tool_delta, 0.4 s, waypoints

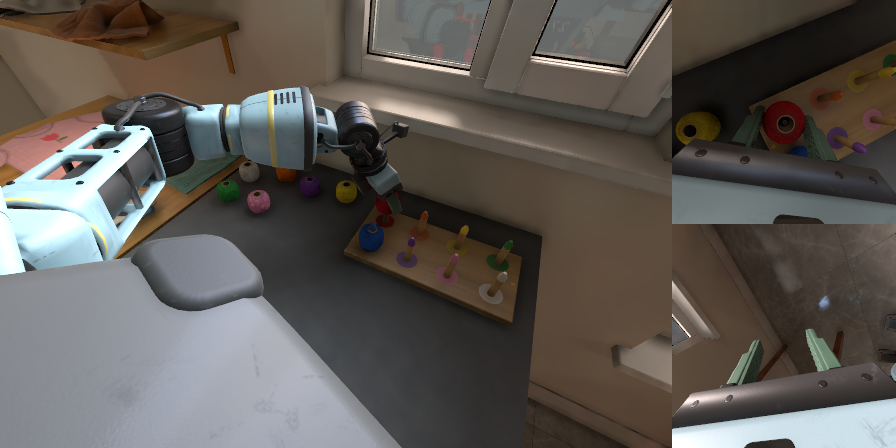R 393 610 -224, 34 87 34, -64 48 -60, 60. L 117 434 497, 40 90 17, 41 -1 -91, 53. Base. Head 46 46. Camera 1264, 0 72 70, 100 0 0

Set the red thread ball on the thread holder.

L495500509500500500497 B500500500
